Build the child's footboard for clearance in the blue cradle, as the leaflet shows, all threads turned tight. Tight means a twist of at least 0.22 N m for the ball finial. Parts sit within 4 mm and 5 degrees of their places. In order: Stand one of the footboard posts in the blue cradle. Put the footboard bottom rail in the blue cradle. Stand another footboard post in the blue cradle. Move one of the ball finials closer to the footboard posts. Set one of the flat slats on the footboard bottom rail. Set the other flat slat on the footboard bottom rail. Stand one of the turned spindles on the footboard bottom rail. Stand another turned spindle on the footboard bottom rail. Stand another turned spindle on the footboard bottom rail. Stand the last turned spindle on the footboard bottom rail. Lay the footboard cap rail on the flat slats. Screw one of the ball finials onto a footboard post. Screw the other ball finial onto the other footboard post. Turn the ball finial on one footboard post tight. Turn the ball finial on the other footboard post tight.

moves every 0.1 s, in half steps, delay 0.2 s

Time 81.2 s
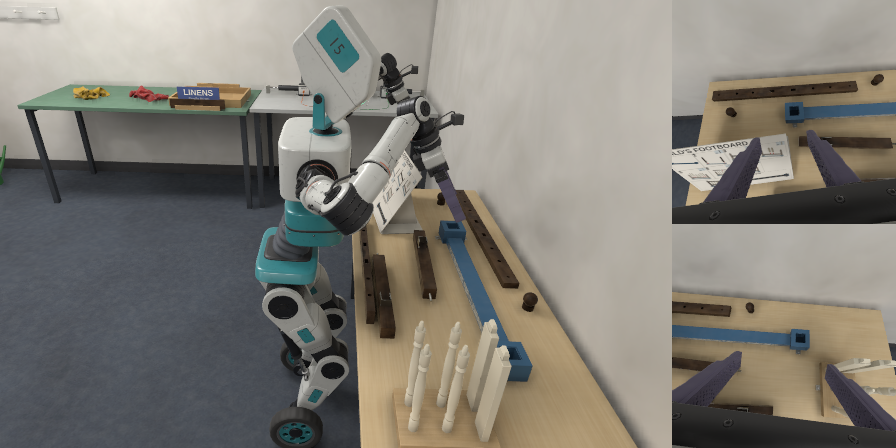C530 R578629494550587495490500400128e506606443 L579629655550587504508500400070e511610707

hold
L500500500
hold
hold
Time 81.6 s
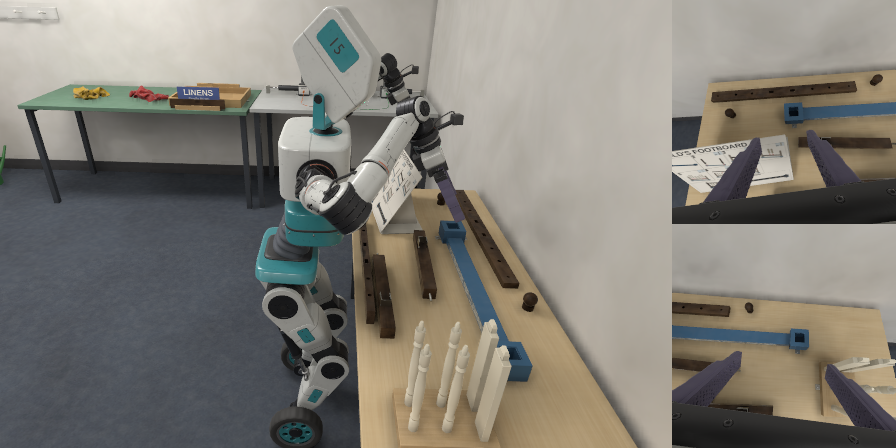C530 R578629494550587495490500400128e506606443 L579629655550587504508500400070e512610707

R501508506500496500460
R504520513502492499460
R507538528503486501460
R510552539503478501460
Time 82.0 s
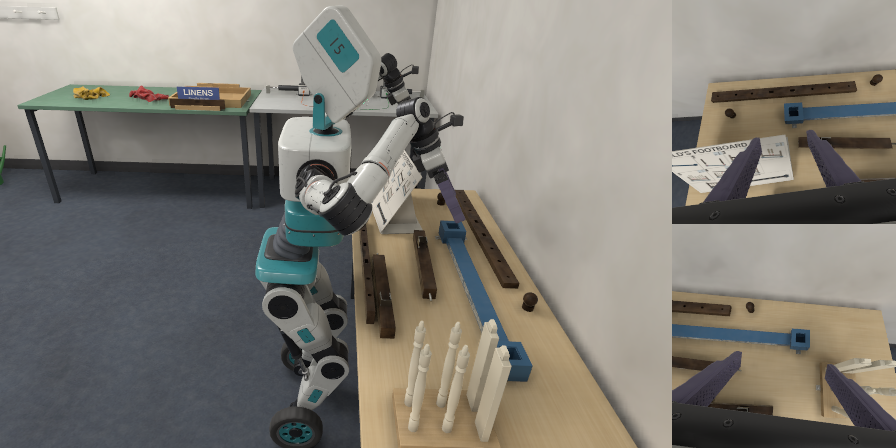C530 R578631495550587496492500400128e506606443 L579629655550587504508500400070e512610707

R512562548504472500469
R513568554506470499500
R512570556505470497500
R511568559505470497500
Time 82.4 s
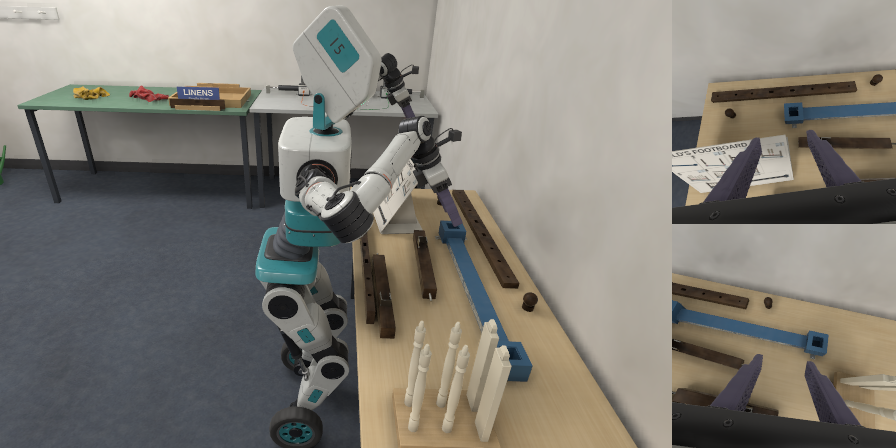C530 R580643505549587507510503401065e507610442 L579629655550587504508500400070e512610707

R511570564505468497500
R513572567507468497500e518506505
R511570568507468497500
R511564568507468497500
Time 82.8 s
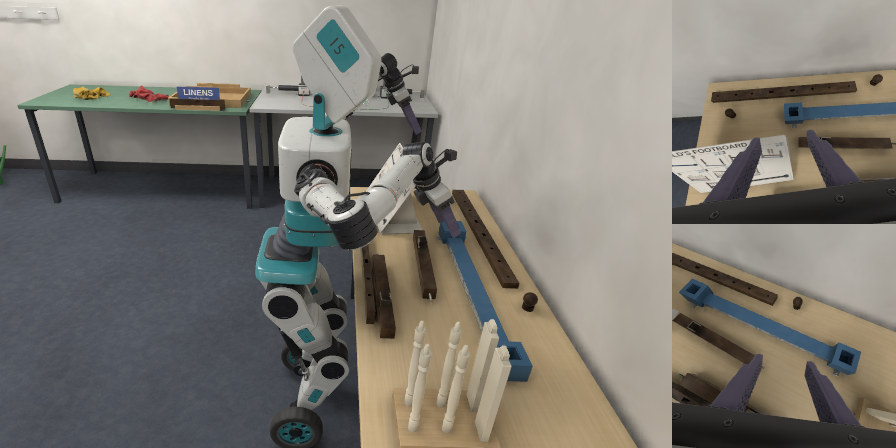C530 R583659518547586522533506406065e510614442 L579629655550587504508500400070e512610707

R509566569505468497500
R509566569505468496500
R509564569506468495500
R509564569505468493500
